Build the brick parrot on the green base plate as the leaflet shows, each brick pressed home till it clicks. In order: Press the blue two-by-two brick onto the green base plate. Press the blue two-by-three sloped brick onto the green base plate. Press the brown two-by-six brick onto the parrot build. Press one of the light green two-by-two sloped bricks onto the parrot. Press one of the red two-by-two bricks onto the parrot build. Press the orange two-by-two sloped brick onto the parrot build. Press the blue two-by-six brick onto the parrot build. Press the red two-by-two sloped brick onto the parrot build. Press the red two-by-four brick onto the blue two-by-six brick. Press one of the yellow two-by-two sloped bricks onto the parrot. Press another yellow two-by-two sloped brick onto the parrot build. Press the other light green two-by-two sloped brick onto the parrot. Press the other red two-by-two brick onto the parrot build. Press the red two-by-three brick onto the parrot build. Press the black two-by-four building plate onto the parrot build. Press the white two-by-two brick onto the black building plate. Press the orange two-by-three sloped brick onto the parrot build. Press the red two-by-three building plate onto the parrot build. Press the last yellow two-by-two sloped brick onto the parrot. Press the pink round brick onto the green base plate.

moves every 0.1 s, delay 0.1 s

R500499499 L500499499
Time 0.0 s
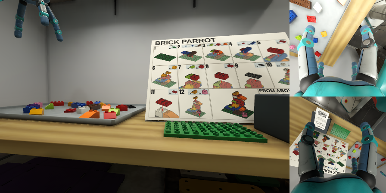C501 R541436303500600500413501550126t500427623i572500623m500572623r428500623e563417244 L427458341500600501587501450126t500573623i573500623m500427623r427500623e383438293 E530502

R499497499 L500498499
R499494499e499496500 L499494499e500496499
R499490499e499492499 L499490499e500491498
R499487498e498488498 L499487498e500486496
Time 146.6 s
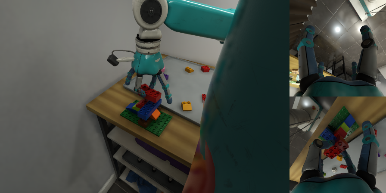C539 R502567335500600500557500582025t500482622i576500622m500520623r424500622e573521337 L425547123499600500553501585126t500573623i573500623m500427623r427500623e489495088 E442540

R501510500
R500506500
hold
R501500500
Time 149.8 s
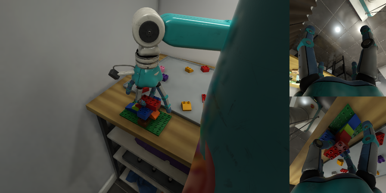C539 R502574334501600501556499583025t500482622i576500622m500521622r424500622e573524335 L426547123499600500553501585126t500573623i573500623m500427623r427500623e489495088 E442540

R501498501t500499500m500500501
R501498501t500499500m500501500
R501497501t500498499m500503499
R501494500t500497499m500504499
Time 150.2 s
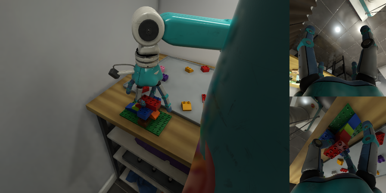C539 R502573334502600500556499583030t500479622i576500622m500523623r424500622e573523335 L426547123499600500553501585126t500573623i573500623m500427623r427500623e489495088 E442540

R500487499t500493500i508500496m500507500r492500496
R502479500500502500500t500492501i513500493r488500493
R515474505500512500500i516500490r488500493e514480511
R532473509500523500500i512500491r489500492e531474506
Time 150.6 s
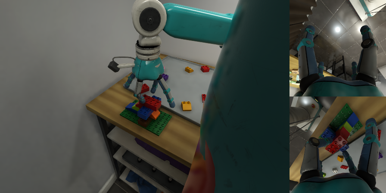C539 R505565335502600501562498579044t500472623i587500616m500529623r415500617e575519338 L426547123499600500553501585126t500573623i573500623m500427623r427500623e490495088 E442540

R546486514500533500500r490500493
R554502517500539500500i505500496r493500494
R552516517500538500500r495500496e547499462
R544525514500532500500i502500498e535506460
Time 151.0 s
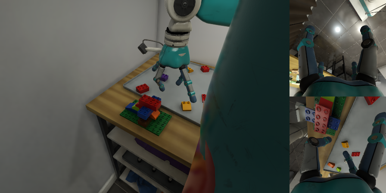C539 R525565341501600499593499537045t500471623i596500609m500530623r405500610e595514329 L425547123499600500553501585126t500573623i573500623m500427623r427500623e489495088 E442540

R535526511500525500500
R527522509501519500500
R519516506501514500500i503500497
R512510504500509500500i503500497
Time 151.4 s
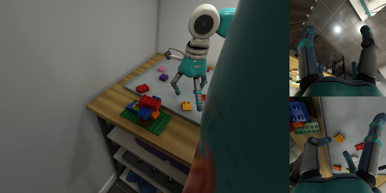C539 R538575345501600500600499507045t500471623i593500611m500530623r404500608e603516317 L425547123499600500553501585126t500573623i573500623m500427623r427500623e489495088 E442540

R506505502500504500500
Ri503500497
R500499500
hold
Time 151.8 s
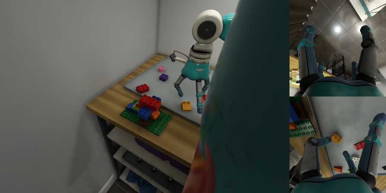C539 R539576346501600499600499503045t500471623i593500611m500530623r404500608e604516316 L425547123499600500553501585126t500573623i573500623m500427623r427500623e489495088 E442540

R499500500
R498506500500501500500
R497514500
R498520500501501501500
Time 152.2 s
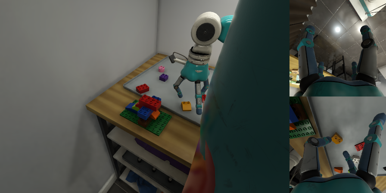C539 R539579346501600499600499503045t500471623i593500611m500530623r404500608e603518315 L425547123499600500553501585126t500573623i573500623m500427623r427500623e489495088 E442540

R499522500
R500517500
R500511500
R500506500
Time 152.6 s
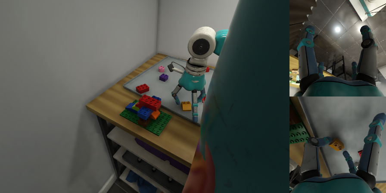C539 R538587346500600500600500502045t500471623i593500611m500530623r404500608e601521313 L426547123499600500553501585126t500573623i573500623m500427623r427500623e489495088 E442540

R500502500
hold
hold
Rt500504500m500496500
